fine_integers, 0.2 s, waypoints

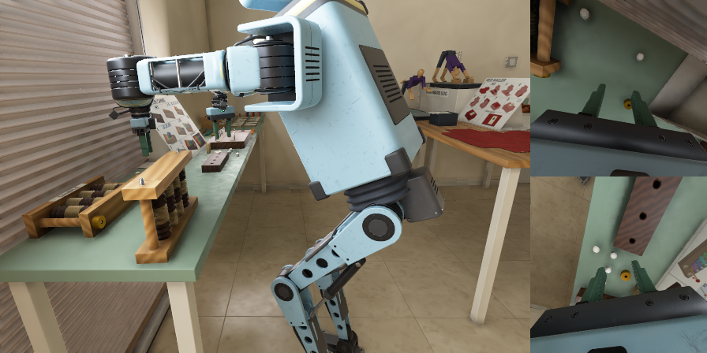R 561 -140 880, 0 -1 -100, 45 89 -1, 46. L 622 201 882, 1 0 -100, 65 -76 1, 46. Base. Camera -287 835 1109, 52 -79 -32, -84 -54 -5
56124,-13960,87966,-7237,-30565,158,4580,62217,20128,88194,29417,10860,77,4570,0,0,0

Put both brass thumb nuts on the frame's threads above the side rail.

58010,-14587,87119,-6636,-30703,158,4580,61695,18657,87695,29416,10856,77,4570,-9,-8,-5
